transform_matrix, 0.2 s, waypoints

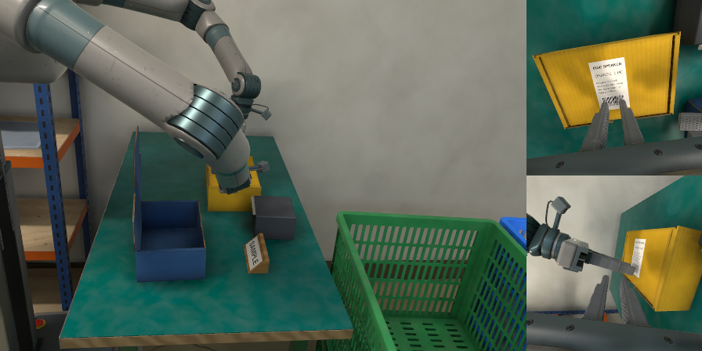R 526 64 168, 4 97 -24, -1 -24 -97, 22. L 538 162 106, -21 2 -98, -6 -100 0, 21. Base. Camera 358 -1138 695, 21 88 -43, 98 -19 9
right matrix: 0.999 -0.007 0.038 0.526 -0.038 -0.242 0.970 0.064 0.002 -0.970 -0.242 0.168; gripper: 0.022
left matrix: 0.975 -0.064 -0.214 0.538 -0.062 -0.998 0.017 0.162 -0.214 -0.004 -0.977 0.106; gripper: 0.021
base: 0.000 0.000 0.000

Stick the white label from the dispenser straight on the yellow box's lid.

right matrix: 0.999 -0.011 0.041 0.526 -0.042 -0.245 0.969 0.053 -0.001 -0.969 -0.245 0.196; gripper: 0.042
left matrix: 0.976 -0.069 -0.206 0.561 -0.068 -0.998 0.013 0.177 -0.207 0.001 -0.978 0.160; gripper: 0.025
base: 0.000 0.000 0.001
